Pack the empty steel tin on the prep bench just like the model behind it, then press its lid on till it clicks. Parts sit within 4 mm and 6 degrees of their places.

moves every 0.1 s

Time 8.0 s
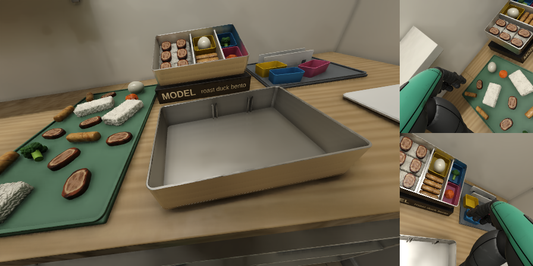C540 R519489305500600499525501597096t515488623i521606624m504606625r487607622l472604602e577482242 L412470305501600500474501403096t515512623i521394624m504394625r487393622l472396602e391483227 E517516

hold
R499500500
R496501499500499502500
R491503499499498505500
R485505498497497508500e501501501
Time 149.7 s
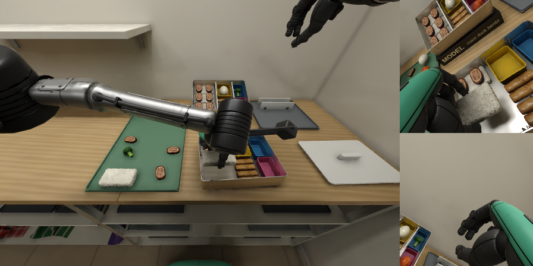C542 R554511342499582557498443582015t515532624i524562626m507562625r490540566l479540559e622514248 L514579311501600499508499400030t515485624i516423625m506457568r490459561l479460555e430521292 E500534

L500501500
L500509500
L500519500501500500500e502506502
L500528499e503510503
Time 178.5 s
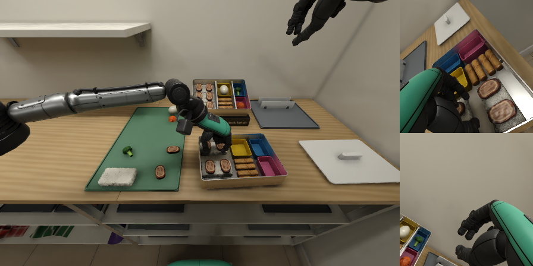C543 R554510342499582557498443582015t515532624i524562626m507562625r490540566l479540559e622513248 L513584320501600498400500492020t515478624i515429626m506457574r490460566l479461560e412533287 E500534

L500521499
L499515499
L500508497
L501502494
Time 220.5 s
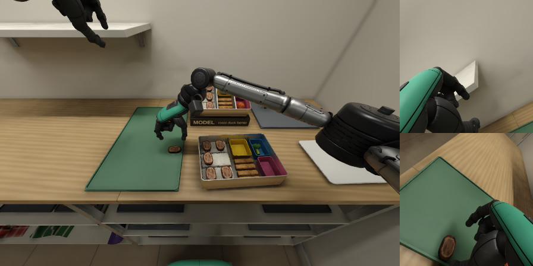C543 R476581330498600498400498499041t515509624i515585625m507544574r490540566l479539560e574543294 L444509342500582558503558419020t516478624i515428626m506457574r490460566l479461560e380518250 E500534

R502514499
R501521499
R501524500
R500523500
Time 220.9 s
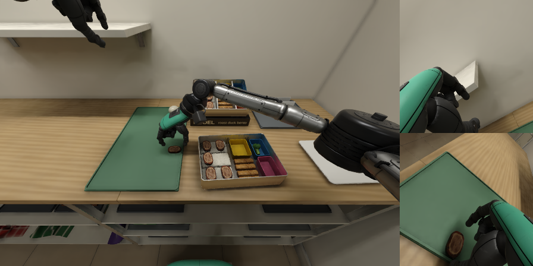C543 R477589330498600498400497496041t515509624i515585625m507544574r490540566l479539560e575547294 L444509342500582558503558419020t516478624i515428626m506457574r490460566l479461560e380518250 E500534

R500518500
R500512500
R500506500
hold
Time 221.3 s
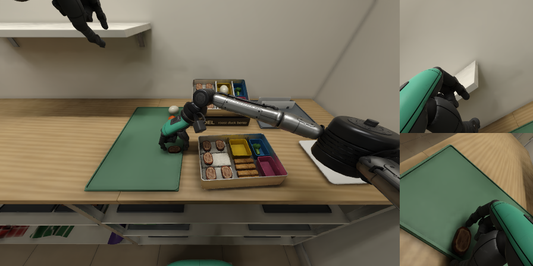C543 R477595330497600498400497496041t515509624i515585625m507544574r490540566l479539560e575549293 L444509342500582558503558419020t516478624i515428626m506457574r490460566l479461560e380518250 E500534

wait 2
R500500500
Rt500503500i500497500
Rt500505500i500495500
Rt500505500i500495500
Rt500504500i500495500
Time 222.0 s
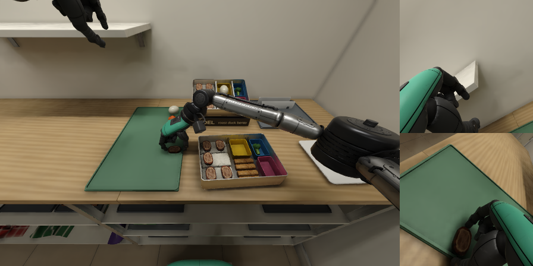C543 R477595330497600499400497496035t515512624i515581625m507544574r490540566l479539560e574549293 L444509342500582558503558419020t516478624i515428626m506457574r490460566l479461560e380518250 E500534

Rt500499500i500495500
Ri500495500
Ri500495500
Rt500501500i500499500
R501501500t500502500i500498500m500500499r500500499l500500499
Rt500503500
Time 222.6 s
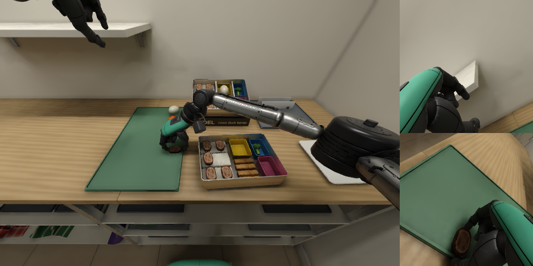C543 R477595330497600499400497496034t515512624i515578625m507544574r490540566l479539559e575549293 L444509342500582558503558419020t516478624i515428626m506457574r490460566l479461560e380518250 E500534

Rm500500498r500500498l500500498
hold
hold
R500495500
R500488500500500499500
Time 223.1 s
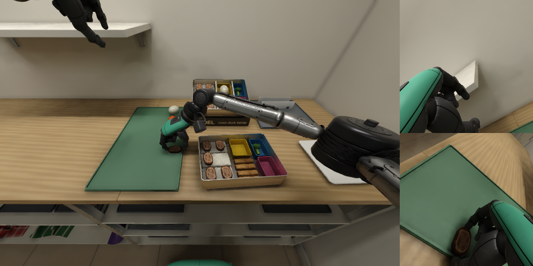C543 R477594330497600499400497496033t515514624i515578626m507544572r490540564l479539558e575549293 L444509342500582558503558419020t516478624i515428626m506457574r490460566l479461560e380518250 E500534

R500479499i500497500e499486503
R500473499500500499500t500502500i500497500
R500476500t500502500i500497500
R500487500t500501500i500499500m500500503r500500502l500500502
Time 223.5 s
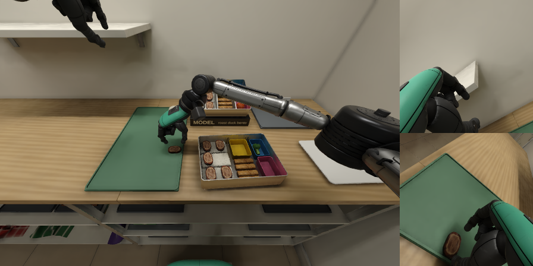C543 R477585330499600499400499496029t515515624i515575625m507544572r490540564l479539558e574544294 L444509342500581558503558419020t516478624i515428626m506457574r490460566l479461560e380518250 E500534

Rt500505500i500494500
hold
Rt500505500i500494500
Rt500505500i500494500
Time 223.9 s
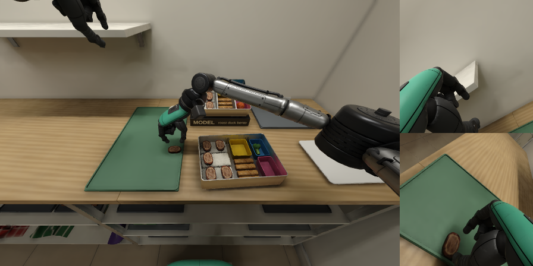C543 R477584330499600499400499496021t515520625i515569626m507544574r490540566l479539559e574544294 L444509342500582558503558419020t516478624i515428626m506457574r490460566l479461560e380518249 E500534

Rt500504500i500494500
Rt500505500i501494500
Rt500505500i501494500
R500498500t500505500i501494500
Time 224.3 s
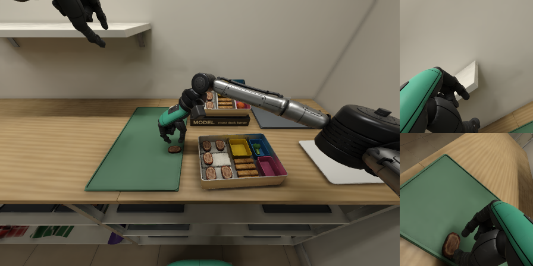C543 R477584330499600499400499496012t515526625i516562626m507544575r490540566l479539560e574544294 L444509342500582558503558419020t516478624i515428626m506457574r490460566l479461560e380518249 E500534

R500495500t500505500i500494500
R500491500t500505500i501494500
R500487499t500505500i501494500
R499487500500499499500t500499500i499508500
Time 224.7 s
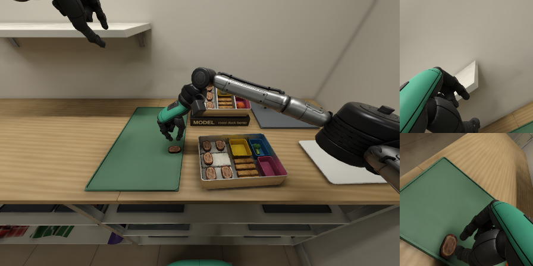C543 R477580330499600498400499496003t515531625i517555626m507544575r490540566l479539560e574543294 L444509342500582558503558419020t516478624i515428626m506457574r490460566l479461560e380518249 E500534

R498492500500497500500t500491500i499516500
R497498500500496500500t500485500i499521500
Rt500483500i500520500
R499500500t500485499i500516499
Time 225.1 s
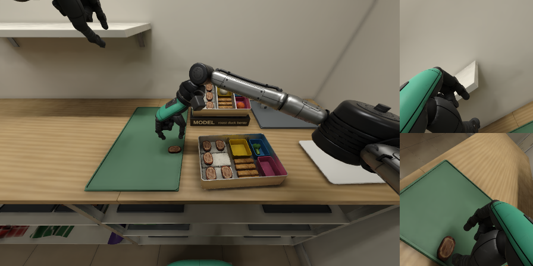C543 R476579330499600498400499492031t515516625i516579626m507544575r490540566l479539560e572542295 L444509342500582558503558419020t516478624i515428626m506457574r490460566l479461560e380518249 E500534

hold
Rt500495500
hold
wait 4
R502506500500501501500
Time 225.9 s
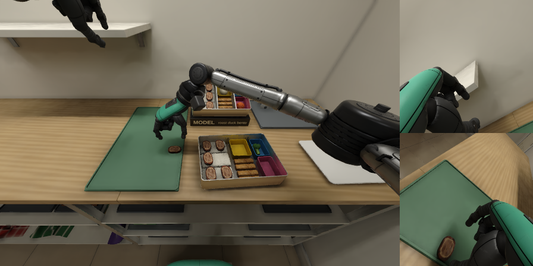C543 R476579330499600498400499492041t515508625i515585625m507544575r490540566l479539560e572542295 L444509342500582558503558419020t516478624i515428626m506457574r490460566l479461560e380518250 E500534

R504512500
R504519500500501501500
R502522500
R500524500
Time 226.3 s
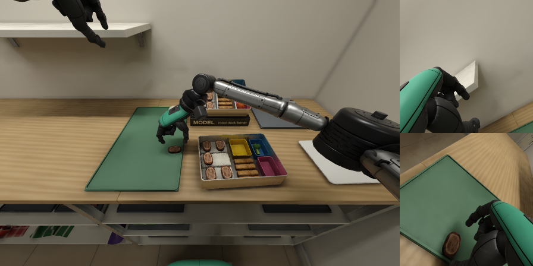C543 R477586330498600498400498493041t515508625i515586625m507544575r490540566l479539560e574546294 L444509342500582558503558419020t516478624i515428626m506457574r490460566l479461560e380518250 E500534

R500523500
R500519500e501505499
R500513499
R500506500
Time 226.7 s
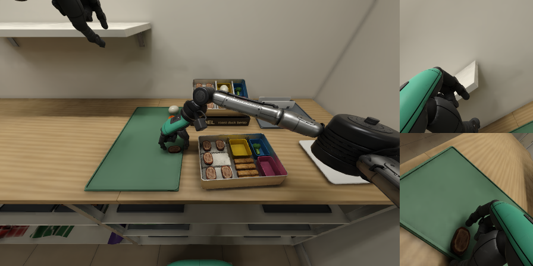C543 R477594330498600498400498493041t515508625i515586625m507544575r490540566l479539560e574548293 L444509342500582558503558418020t516478624i515428626m506457574r490460566l479461560e380518249 E500534

hold
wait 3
Rt500503500i500496500
Rt500505500i500494500
Rt500505500
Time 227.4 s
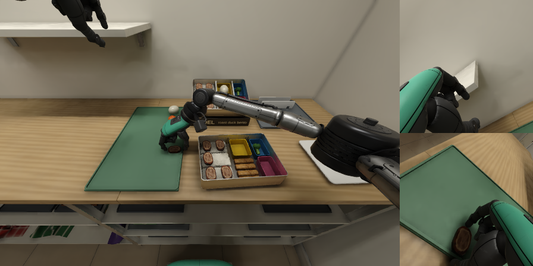C543 R477595330498600498400498493037t515511625i515582625m507544575r490540566l479539560e574549293 L444509342500582558503558419020t516478624i515428626m506457574r490460566l479461560e380518250 E500534

Rt500504500i500495500
Rt500503500i500495500
Rt500498500
Rt500501500i500499500m500500499l500500499
Rm500500498r500500499
Rt500501500m500500497r500501498l500500498
Rt500502500i500498500
Ri500497500
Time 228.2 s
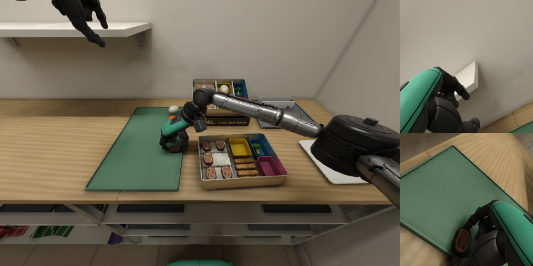C543 R477595330498600499400498493033t515513625i515579625m507544572r490541564l478539558e574549293 L444509342500582558503558419020t516478624i515428626m506457574r490460566l479461560e380518250 E500534

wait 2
R501495500
R501488500i500498500
R500479500501500499500
R500473499t500502500i500497500
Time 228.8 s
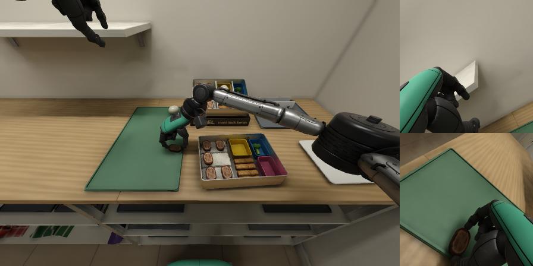C543 R477590330498600499400498493031t515514625i515577625m507544572r490541564l478539558e574547294 L444509342500582558503558419020t516478624i515428626m506457574r490460566l479461560e380518249 E500534

R500476499
R500487499i500498500
Rt500503500i500497500m500500503r500499502l501500502
Rt500505500i500495500
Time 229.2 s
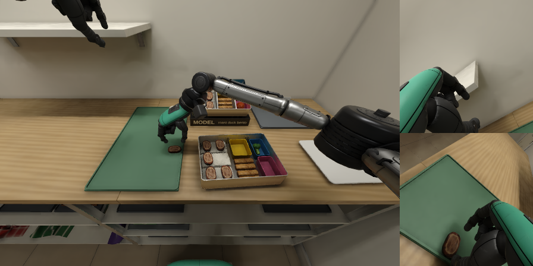C543 R477584330499600499400499493028t515516625i515575625m507544572r491541564l479539558e574544294 L444509342500582558503558419020t516478624i515428626m506457574r490460566l479461560e380518250 E500534

Rt500505500i500495500
Rt500505500i500495500
Rt500505500i500495500
Rt500505500i500495500
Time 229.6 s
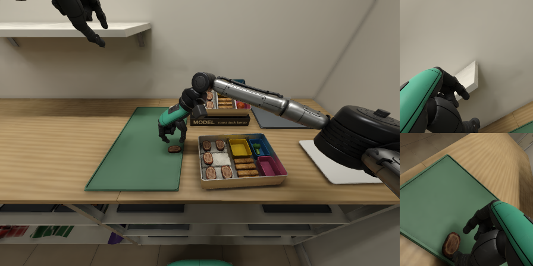C543 R477584330499600499400499493019t515522625i515569625m507544574r491540566l479539559e574544294 L444509342500582558503558419020t516478624i515428626m506457574r490460566l479461560e380518250 E500534

Rt500505500i500495500
R500499500t500505500i500495500
R500496500t499505500i500495500
R500493500t499506500i500495500
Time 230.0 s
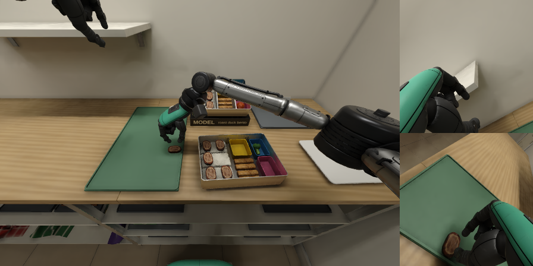C543 R477584330499600499400499493010t515528625i515563626m507544574r491540566l479539559e574544294 L444509342500582558503558419020t516478624i515428626m506457574r490460566l479461560e380518249 E500534

R500489500t500505500i501495500
R500486500t500500499i500501500
R498489500t500492500i499510500
R496496501500499499500t500486500i499516500
